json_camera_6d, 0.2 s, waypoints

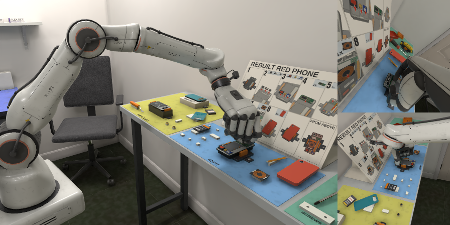R 241 101 864, 1 95 32, 56 26 -78, 7, tips 25 46 154, 25 86 157, 9 63 94, -14 59 84, -31 58 76. Camera 433, -2 -93 -35
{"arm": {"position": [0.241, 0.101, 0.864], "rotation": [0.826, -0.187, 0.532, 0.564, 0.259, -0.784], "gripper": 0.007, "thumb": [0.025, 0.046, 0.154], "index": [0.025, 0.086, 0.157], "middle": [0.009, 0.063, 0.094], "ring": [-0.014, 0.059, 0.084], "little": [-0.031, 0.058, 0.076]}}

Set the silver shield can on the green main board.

{"arm": {"position": [0.241, 0.101, 0.864], "rotation": [0.824, -0.202, 0.529, 0.566, 0.262, -0.782], "gripper": 0.005, "thumb": [0.025, 0.046, 0.154], "index": [0.025, 0.086, 0.157], "middle": [0.009, 0.062, 0.095], "ring": [-0.015, 0.060, 0.084], "little": [-0.030, 0.058, 0.077]}}
